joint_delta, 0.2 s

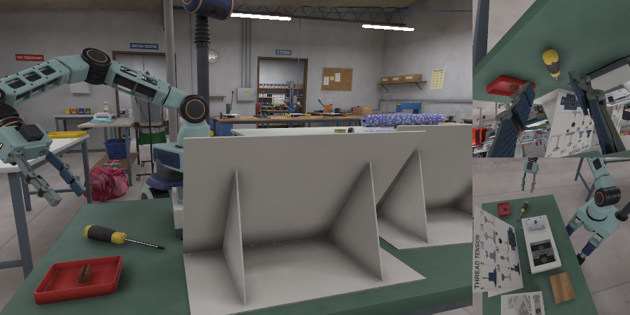R joints 116 64 54 74 -4 73 74, 232 -505 111, 61 36 -71, -51 86 0, 58. Torso joints 358. Base. Camera 960 -654 318, -71 68 -20, 69 72 0

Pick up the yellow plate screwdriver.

R498501498512499485499500 B500500500
